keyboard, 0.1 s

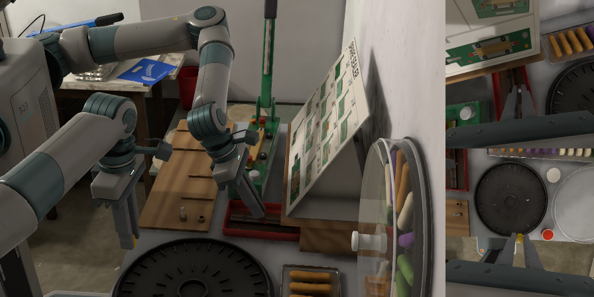R -195 675 769, 0 100 0, -23 0 -97, 20. L 60 805 1004, 43 90 -7, -23 3 -97, 9. Base. Camera 870, -2 53 85, 100 3 0

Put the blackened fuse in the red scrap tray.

R> x10 L> f4 x2
